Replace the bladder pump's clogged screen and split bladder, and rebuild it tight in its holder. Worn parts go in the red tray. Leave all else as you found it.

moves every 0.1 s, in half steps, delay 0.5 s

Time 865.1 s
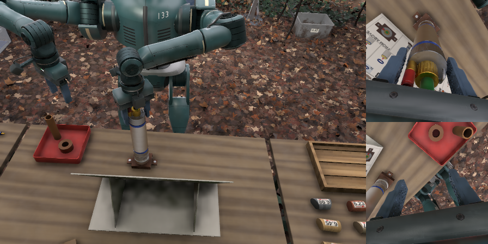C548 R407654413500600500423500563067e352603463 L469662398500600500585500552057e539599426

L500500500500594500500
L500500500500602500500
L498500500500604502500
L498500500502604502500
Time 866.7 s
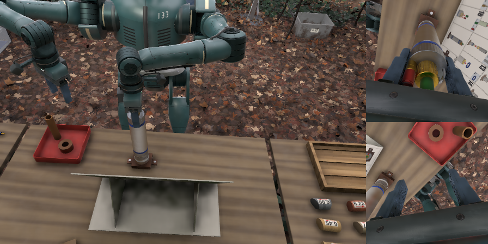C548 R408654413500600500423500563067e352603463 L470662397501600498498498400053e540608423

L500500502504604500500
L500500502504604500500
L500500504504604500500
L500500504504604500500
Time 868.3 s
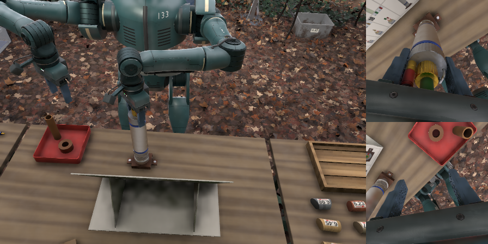C548 R407654413500600500423500563067e352603463 L469662398500600499441501581053e540615422

L500500500500436498500
L502500500500408498500
L500500500500398500500
L500500498500396500500
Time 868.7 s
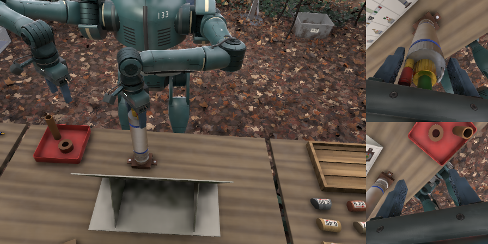C548 R407654413500600500423500563067e352603463 L469662398500600500441500581068e540616422

L500500498500396500500e500488502
L500500500500396498500
L500500502500396498500
L500500500498396500500
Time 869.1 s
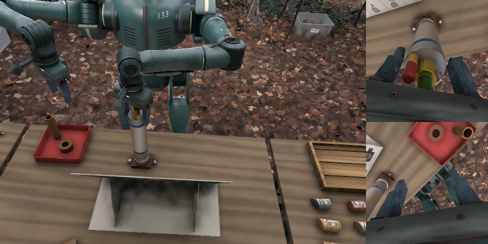C548 R407654413500600500423500563067e352603463 L469662398500600500409500543068e540615422

L500500500498396500500
L500500500500396500500
L500500500500396500500e500482504
L500500500500396498500
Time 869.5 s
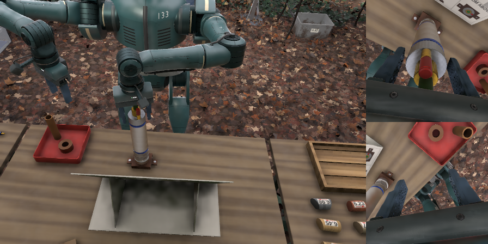C548 R407654413500600500423500563067e352603463 L469662398500600500406501467068e540613422

L500498500500396498500
L500500500500396500500
L500500500498398500500
L500500500500398498500
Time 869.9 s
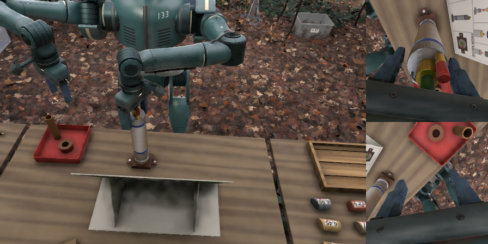C548 R407654413500600500423500563067e352603463 L469662398500600500456500410068e540611422

L500500500500396498500
L500500500498396500500
L500500500498396500500
L500500500500396500500
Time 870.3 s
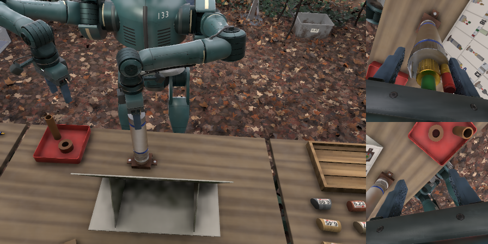C548 R407654413500600500423500563067e352603463 L469662398500600500531500405068e540608423

L500500500500396498500e495478507
L500500500500396498500
L500498500500396500500
L500500500500396500500
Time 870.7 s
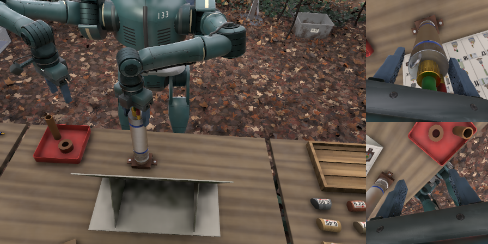C548 R407654413500600500423500563067e352603463 L469662398500600500583500445068e540605424

L500500500500396500500
L500500500500420498500
L500500500500462498500
L500500500500490500500
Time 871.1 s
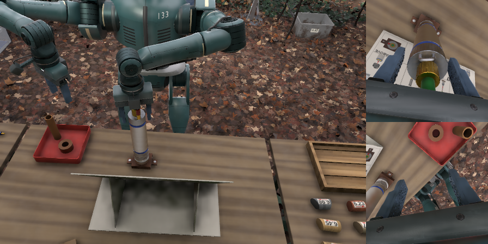C548 R407654413500600500423500563067e352603463 L469662398500600500596500528068e539601425

hold
hold
L500500500500502500460
L500500500500500500460
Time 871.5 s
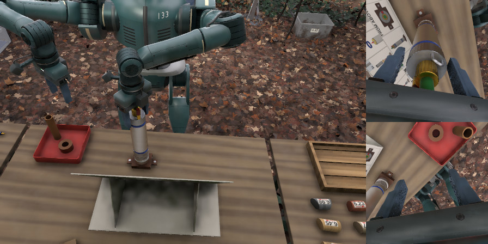C548 R407654413500600500423500563067e352603463 L469662398501600500560500580068e538598426

L500500500500500500460
L500500500500500500460
L500500500500500500490
L500500500500500500490
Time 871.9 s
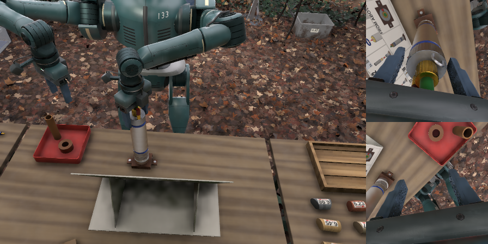C548 R408654413500600500423500563067e352603463 L469662398500600500558500581068e538598426

L500500500500524500490
L500500500500566500500
L500500500500596502500
L500500500500604502500
L498500500500606502500
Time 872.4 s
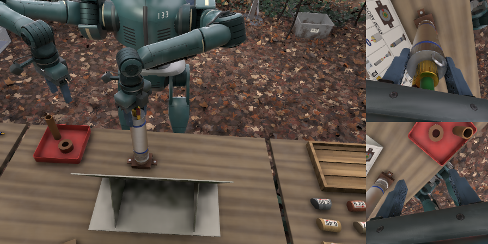C548 R407654413500600500423500563067e352603463 L469662398500600500559500581053e538598426

L498500500502606502500e504510498
L498500500502606502500
L498500500502606502500
L498500500502606502500
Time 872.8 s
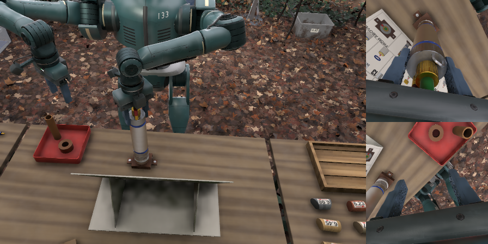C548 R407654413500600500423500563067e352603463 L469662398500600500581500559053e539600425

L498500502502608504500
L498500502502608504500
L498500502504606502500
L496500502504606502500
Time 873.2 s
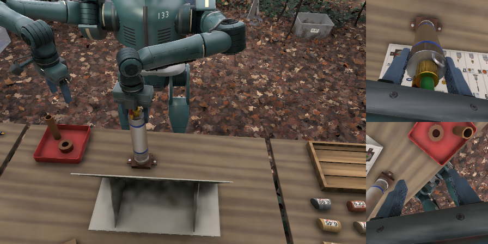C548 R408654413500600500423500563067e352603463 L470662398501600499597499474053e539603424

L496500502504608502500
L498500502504610502500
L498500504506610501500
L498500504506608501500
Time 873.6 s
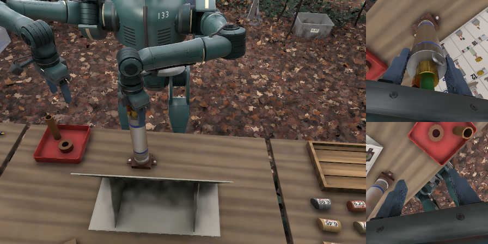C548 R408654413500600500423500563067e352603463 L470662398501600498550498413053e540607423

L498500504506608501500
L500502504506608499500e498506498
L500502504506610499500
L501502506504612498500
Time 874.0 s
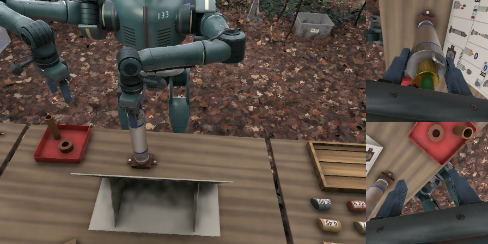C548 R408654413500600500423500563067e352603463 L470662397501600498474498403053e540610423

L501502506504610498500
L500502504504610498500
L502502504504610498500
L502502502502612498500
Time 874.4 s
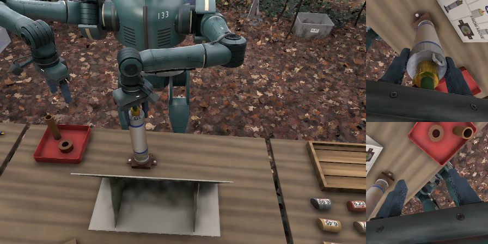C548 R407654413500600500423500563067e352603463 L469662397499600498414499449053e541612422

L502502502500612498500
L500502502500588500500
L500502502500548500500
hold
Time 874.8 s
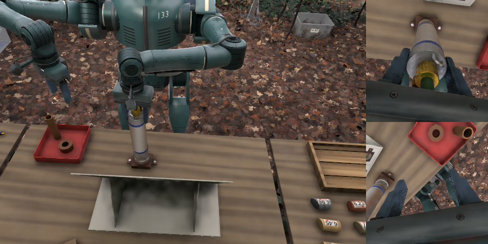C548 R408654413500600500423500563067e352603463 L469662397499600499401499516053e541614422

L500502502500510500500
hold
L500502502500508500515
hold
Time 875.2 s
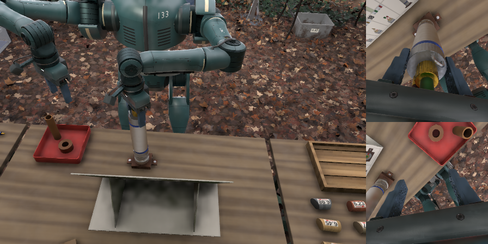C548 R407654413500600500423500563067e352603463 L469662398500600500444500583053e540616421

hold
hold
L500484498
L500460498
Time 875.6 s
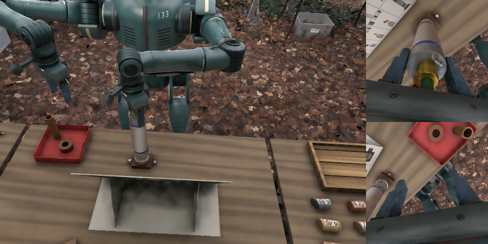C548 R407654413500600500423500563067e352603463 L469662398500600500448500585053e540616421

L500432498
L500412500
L504402500500496500500
L510398501500492500500
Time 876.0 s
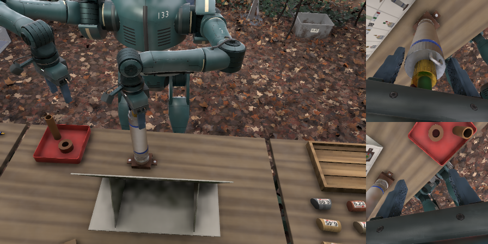C548 R407654413500600500423500563067e352603463 L469662398500600500450500587068e540616421

L531406504500486500500e512444519
L558422509500482500500e542440527
L582442510500478500500e566454530
L596462513500478500500
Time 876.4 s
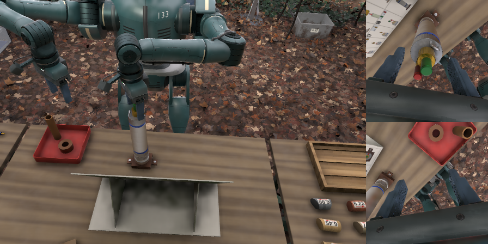C548 R407654413500600500423500563067e352603463 L469649398500600500451500587068e539610422

L602478514502480500500e587486534
L605490516502480498500e588486544
L605498518500480498500e586496544
L603504518500480500500e584512542
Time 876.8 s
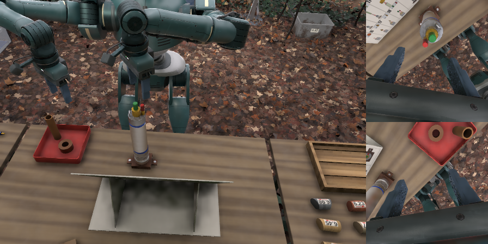C548 R407654413500600500423500563067e352603463 L476629399500600500443500582068e542598426

L603512516502480500500e580520545
L602520514502478498500
L592532513500478498500
L574546511500480500500
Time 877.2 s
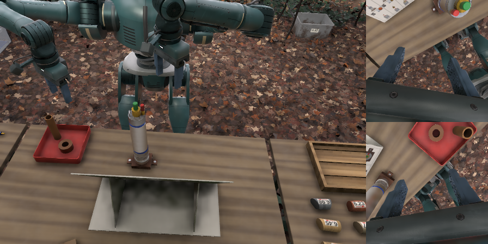C548 R408654413500600500423500563067e352603463 L498623402500600500430500572068e561594434

L551552508502480500500
L527550505500480500500
L510536503500484498500
hold
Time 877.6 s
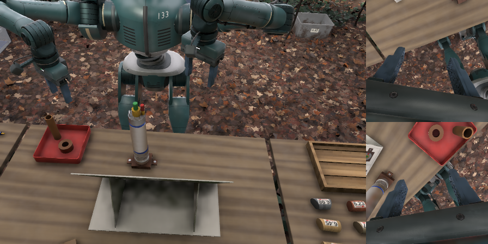C548 R408654413500600500423500563067e352603463 L517625405500600500421500562068e579598444

L500502500
hold
hold
hold
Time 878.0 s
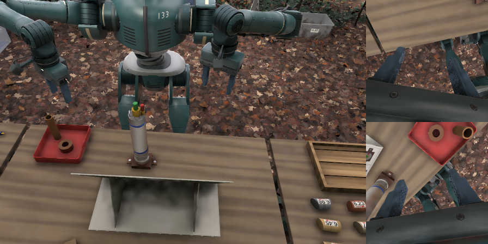C548 R408654413500600500423500563067e352603463 L532636407500600500412500547068e588605451

hold
hold
hold
hold
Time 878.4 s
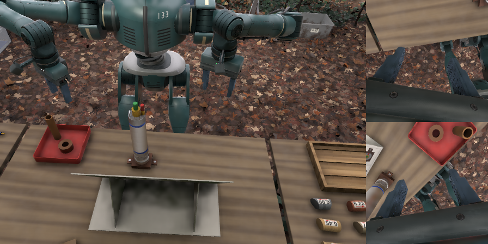C548 R407654413500600500423500563067e352603463 L532638407501600500410501544068e589606451

hold
hold
hold
hold
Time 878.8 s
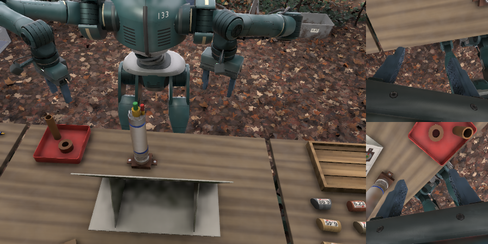C548 R407654413500600500423500563067e352603463 L532638407501600500410501544068e589606451

hold
hold
hold
hold
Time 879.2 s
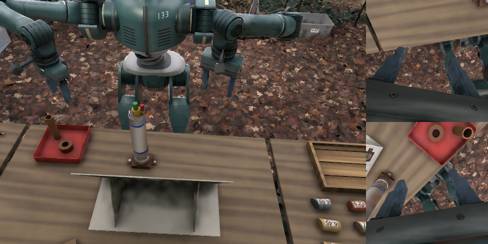C548 R407654413500600500423500563067e352603463 L532638407501600500410501544068e589606451

done
